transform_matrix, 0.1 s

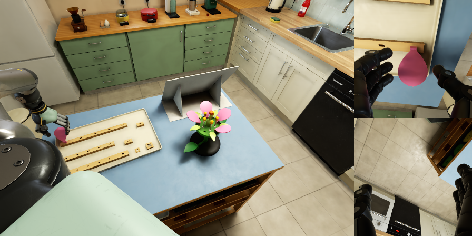R 464 -374 541, 0 0 -100, 0 100 0, 126, tips 0 -75 145, 23 74 147, 0 74 147, -23 74 147. L 231 817 106, -1 -1 -100, -84 55 1, 62, tips 0 41 145, 23 -39 147, 0 -39 147, -23 -39 146. Base. Head 34 48. Camera 120 47 778, 56 37 -74, 55 -83 0
right matrix: -1.000 0.000 -0.002 0.464 0.000 1.000 0.000 -0.374 0.002 0.000 -1.000 0.541; gripper: 0.126; thumb: 0.000 -0.075 0.145; index: 0.023 0.074 0.147; middle: 0.000 0.074 0.147; ring: -0.023 0.074 0.147
left matrix: -0.546 -0.838 -0.013 0.231 -0.838 0.546 -0.008 0.817 0.014 0.007 -1.000 0.106; gripper: 0.062; thumb: 0.000 0.041 0.145; index: 0.023 -0.039 0.147; middle: 0.000 -0.039 0.147; ring: -0.023 -0.039 0.146
base: 0.000 0.000 0.000
head: 0.585 0.833

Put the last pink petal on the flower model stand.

right matrix: -1.000 0.000 -0.001 0.464 0.000 1.000 0.001 -0.374 0.001 0.001 -1.000 0.541
left matrix: -0.535 -0.845 -0.012 0.231 -0.845 0.535 0.000 0.820 0.006 0.010 -1.000 0.103; index: 0.023 -0.040 0.146; middle: 0.000 -0.039 0.146
base: 0.000 0.000 -0.001
head: 0.587 0.833
